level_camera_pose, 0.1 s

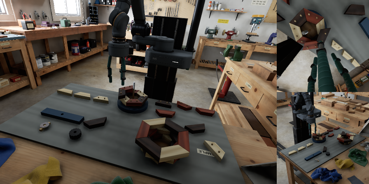R -83 321 729, 0 100 0, -35 0 -94, 68. Base. Camera 459, 4 47 88, 100 -8 0
R479580432500600500465500406068 B500500500

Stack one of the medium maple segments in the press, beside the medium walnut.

R468582428500600500473500404068
